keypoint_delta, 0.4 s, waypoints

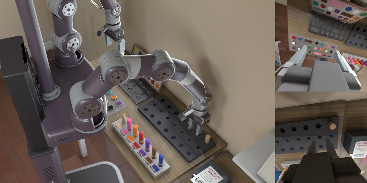R 249 1167 925, -2 100 0, 63 1 -77, 34. L -118 1006 1310, 1 100 0, 64 0 -77, 94. Base. Camera 1260, 0 71 71, 100 1 0

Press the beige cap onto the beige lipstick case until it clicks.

R561518488505500502499500498 L500500500500500500500500500 B500500500
